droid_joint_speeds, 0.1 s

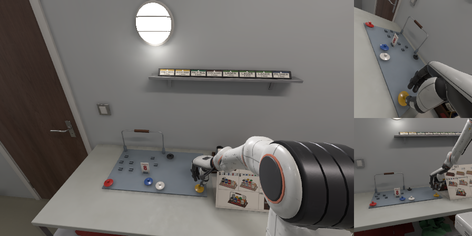R joints 0 14 123 53 26 -91, 593 86 85, -1 0 -100, 84 54 -1, 20, tips 22 46 177, 33 87 178, 9 87 178, -14 57 94, -30 56 84. Torso joints 572. Base. Camera 32 164 785, 87 7 -49, 8 -100 0

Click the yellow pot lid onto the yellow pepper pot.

[0.04, 0.14, 0.06, 0.43, -0.09, -0.46, 0.85, 0.000, 0.000, 0.000, 0.000, 0.000, 0.000, 0.000, 0.000, 0.000, 0.000, 0.000, 0.000, 0.000, 0.000, 0.000, -0.001, 0.000, 0.000, 0.00]
